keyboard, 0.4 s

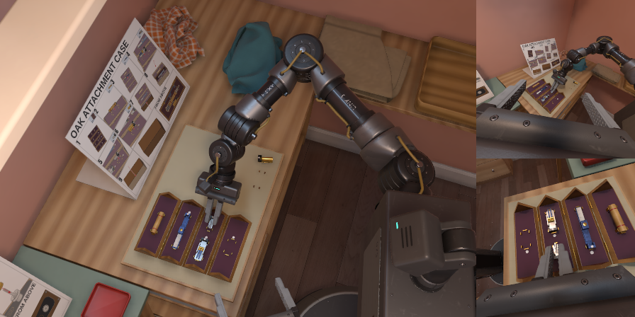R -50 1406 588, -20 80 -57, -95 0 32, 11. L 38 1052 287, -29 37 88, 96 8 28, 110. Camera 1461, 1 88 48, 100 -2 0

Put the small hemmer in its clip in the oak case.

R> a1 f9 s1 x11
